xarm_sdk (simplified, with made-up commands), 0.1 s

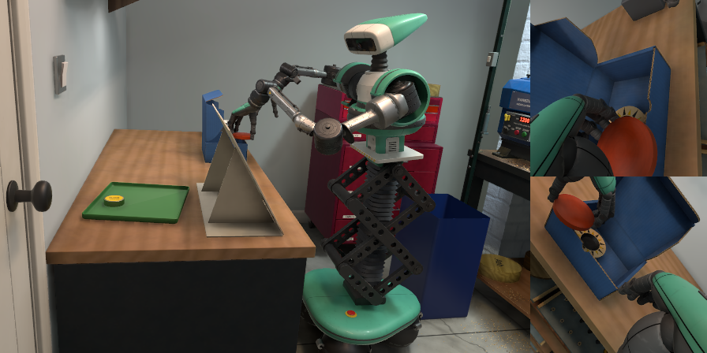R 420 -282 995, 2 -6 -100, 94 35 0, 96, tips 15 -12 123, 21 105 125, 4 106 126, -13 107 122, -28 103 103. L 539 -79 949, 4 5 -100, -61 79 2, 77, tips 15 -2 125, 20 -95 125, 3 -94 125, -13 -87 122, -28 -89 109. Base. Camera 795 1657 1303, -19 -94 -28, -98 18 8
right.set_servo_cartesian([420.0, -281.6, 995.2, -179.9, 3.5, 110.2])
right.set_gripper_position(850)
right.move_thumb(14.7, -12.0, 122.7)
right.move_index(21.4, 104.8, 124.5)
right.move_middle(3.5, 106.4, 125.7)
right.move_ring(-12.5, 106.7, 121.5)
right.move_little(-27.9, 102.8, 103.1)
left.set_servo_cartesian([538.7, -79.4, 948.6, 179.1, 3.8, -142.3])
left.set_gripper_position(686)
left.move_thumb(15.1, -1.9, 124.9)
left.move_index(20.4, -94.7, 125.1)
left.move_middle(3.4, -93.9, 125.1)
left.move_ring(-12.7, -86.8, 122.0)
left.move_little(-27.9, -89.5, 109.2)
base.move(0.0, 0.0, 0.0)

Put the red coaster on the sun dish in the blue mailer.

right.set_servo_cartesian([419.8, -281.6, 995.3, -180.0, 3.5, 110.2])
right.set_gripper_position(845)
right.move_thumb(14.7, -12.3, 123.6)
right.move_index(21.5, 106.1, 124.4)
right.move_ring(-12.6, 106.5, 121.6)
right.move_little(-28.4, 105.2, 101.0)
left.set_servo_cartesian([567.6, -120.6, 948.2, 179.6, 3.8, -137.8])
left.set_gripper_position(555)
left.move_thumb(16.5, -54.1, 114.0)
left.move_index(20.0, -61.8, 123.1)
left.move_middle(3.9, -75.2, 123.1)
left.move_ring(-11.5, -80.9, 121.8)
base.move(0.0, 0.2, 0.0)
